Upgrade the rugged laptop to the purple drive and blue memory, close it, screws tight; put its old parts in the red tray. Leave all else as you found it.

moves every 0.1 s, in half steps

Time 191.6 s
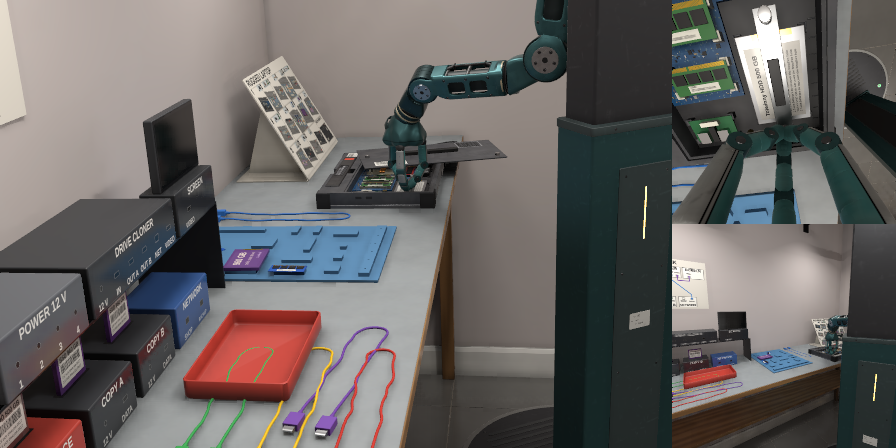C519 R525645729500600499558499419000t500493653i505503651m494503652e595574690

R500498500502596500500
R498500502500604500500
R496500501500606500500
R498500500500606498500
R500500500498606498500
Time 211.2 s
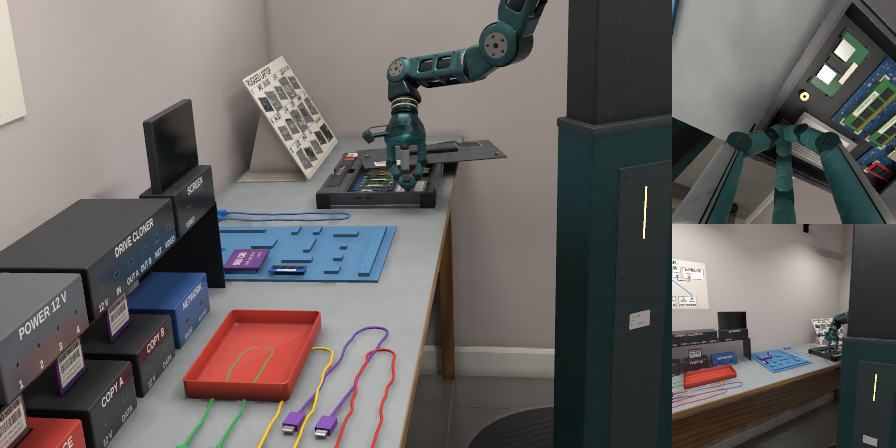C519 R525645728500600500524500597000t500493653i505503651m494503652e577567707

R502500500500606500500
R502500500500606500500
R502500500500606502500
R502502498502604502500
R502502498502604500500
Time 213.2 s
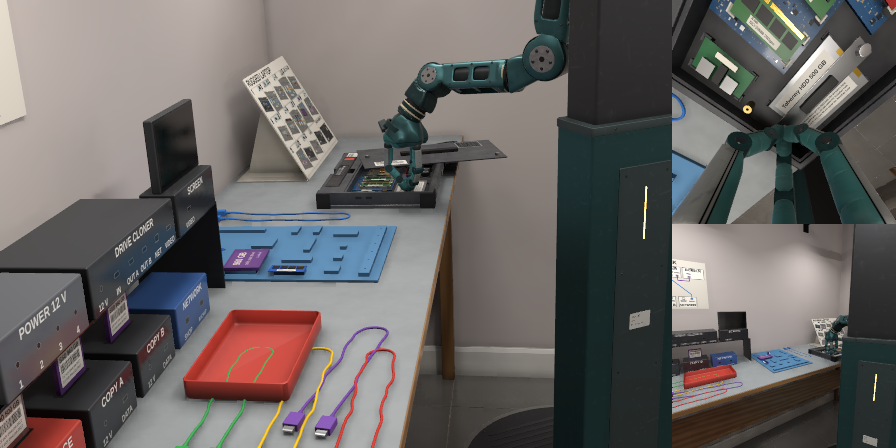C519 R525646728500600501600500508000t500493653i505503651m494503652e596573692

R500510500498398500500
R500510500498392500500
R500510500498392500500
R498510500498392500500
R498510500498392500500
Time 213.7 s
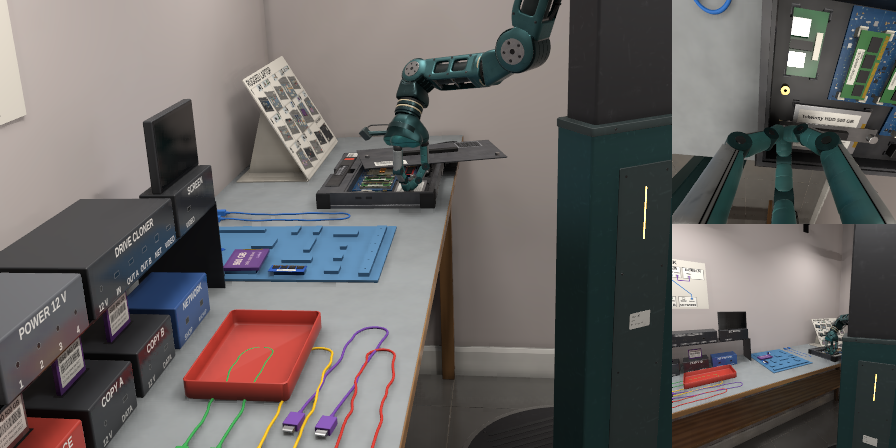C519 R525646728499600501547500588000t500493653i505503651m494503652e584570702

R498510500498392498500
R498510500498392498500
R498510500498394498500
R498510500500394500500
R498510500500392500500
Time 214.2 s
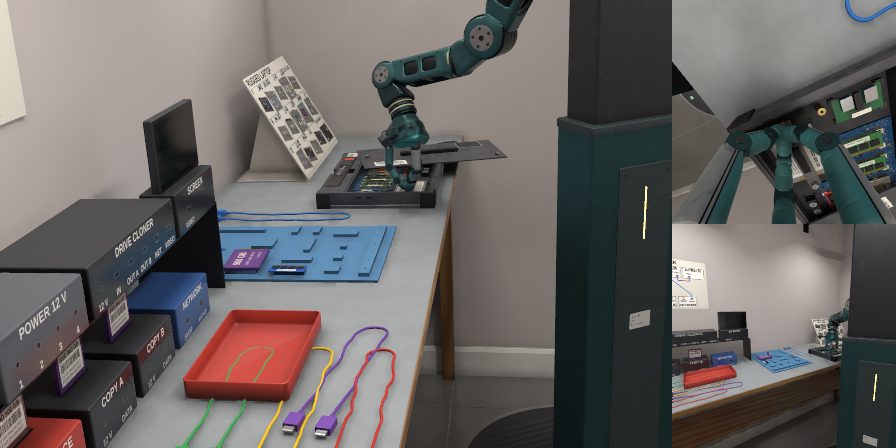C519 R525646728499600501451499587000t500493653i505503651m494503652e569563710

R498510500500392498500
R498510500500392498500
R498510498500392498500
R498510498500392498500
R498510498500394498500
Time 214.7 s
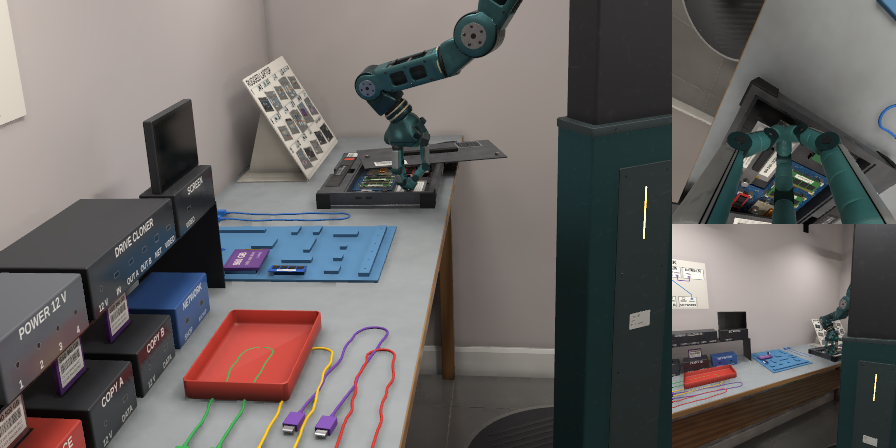C519 R525646728499600500400499505000t500493653i505503651m494503652e563562706

R498510498500394498500
R498510498500392500500
R498510498500392500500
R498510498500392500500
R500510498500392500500
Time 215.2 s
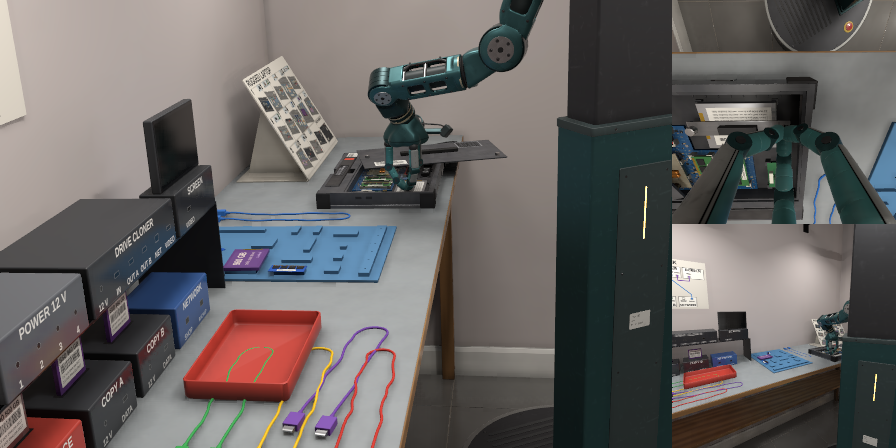C519 R525646728500600499442499418000t500493653i505503651m494503652e573568696

R500510498502392500500
R500510498502392500500
R500510498500392500500
R500510498500392500500
R500510498500396500500
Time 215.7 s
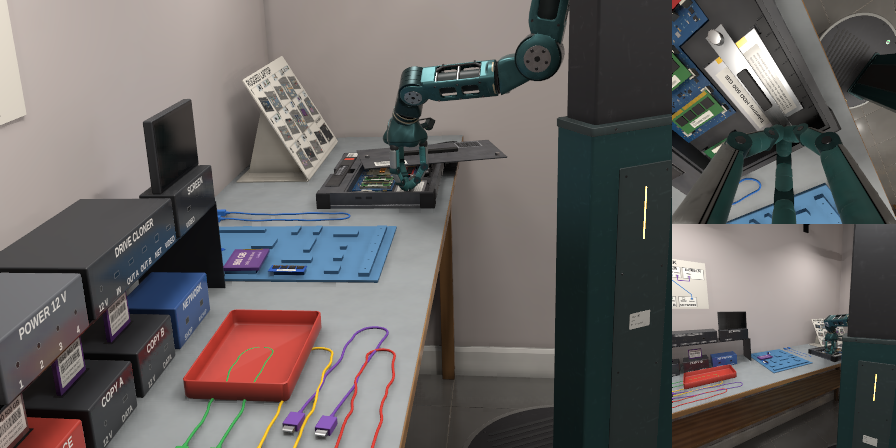C519 R525645728501600500539499408000t500493653i505503651m494503652e590573691

R502510498500406502500
R502510498500416502500
R500510500500434502500
R500510500500466500500
hold
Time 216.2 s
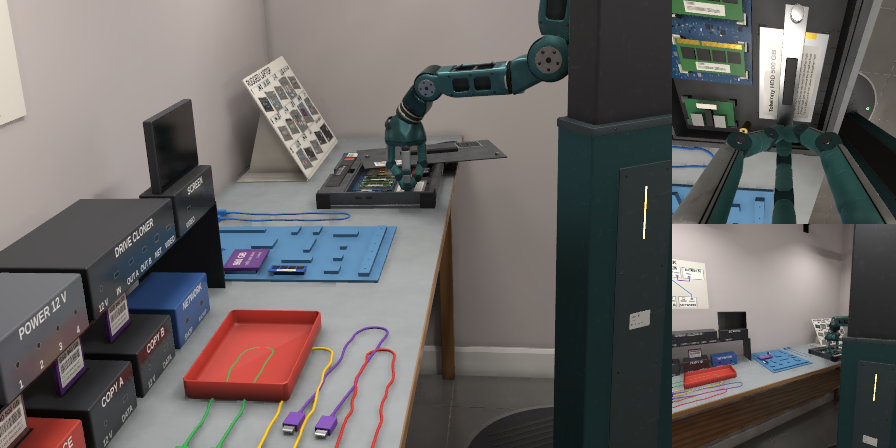C519 R525645728500600500582500442000t500493653i505503651m494503652e597574690

hold
R500502500
R500496500500506500500
R502496500500534500500
R502496498500564500500t500515491i482490488m519489487
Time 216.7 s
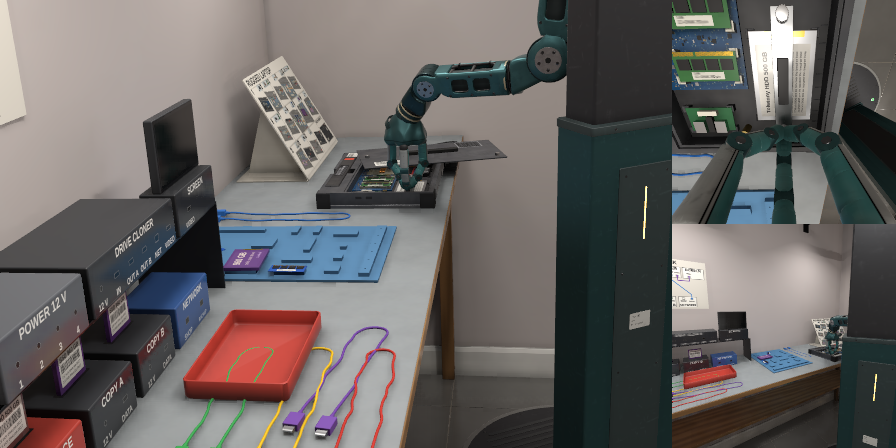C519 R525645728500600500570500429000t500493653i505503651m494503652e597574690

R500498498500584500500t500517490i480489486m521488485
R498500500500596500500
R496500501500604500500
R496500501500606500500
R496500501500606500500
